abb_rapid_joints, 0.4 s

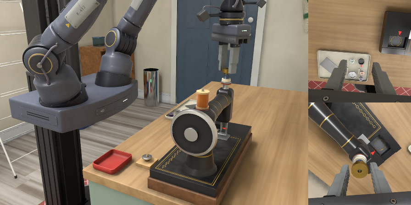R joints -33 56 -18 47 -4 85 150, 612 -9 274, -1 0 -100, -79 62 0, 35. L joints -12 31 -6 71 -17 80 9, 563 218 307, 1 0 -100, 0 -100 0, 42. Torso joints 528. Base. Camera 814 -787 434, -47 82 -32, 87 49 -1
T_ROB_R: MoveAbsJ [-32.6,55.9,-18.0,46.9,-4.2,85.1,149.8], vmax, fine, tool0;
T_ROB_R: g_MoveTo 35.2;
T_ROB_L: MoveAbsJ [-12.1,30.6,-6.4,70.6,-17.1,80.1,9.3], vmax, fine, tool0;
T_ROB_L: g_MoveTo 42.4;
Set_torso [528.3];
Set_base [0.0,0.0,0.0];

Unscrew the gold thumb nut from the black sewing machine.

T_ROB_R: MoveAbsJ [-32.7,55.5,-18.1,47.9,-4.3,84.2,149.8], vmax, fine, tool0;
T_ROB_R: g_MoveTo 19.3;
